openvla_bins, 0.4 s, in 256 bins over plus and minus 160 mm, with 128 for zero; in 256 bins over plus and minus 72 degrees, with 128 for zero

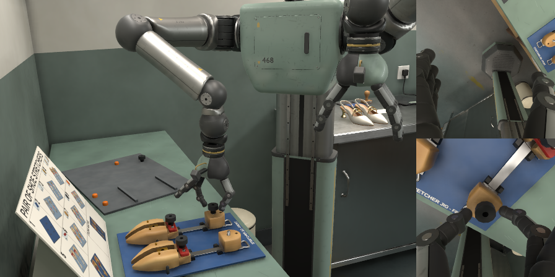R 13 182 1133, -1 95 31, -87 -16 46, 37, tips 0 -28 144, 23 103 129, 0 26 146, -23 102 130. L 298 -23 807, 4 96 29, -89 -10 45, 126, tips 0 76 145, 23 -74 147, 0 -74 147, -23 -74 147. Base. Camera 1429, -4 -96 -29

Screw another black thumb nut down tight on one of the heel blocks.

129 128 128 124 42 103 69 128 130 128 128 128 128 128 126 128 128 128 128 128 128 128 128 128 128 255 128 128 128 128 128 128 128 128 128 128 128 128 128 128 128
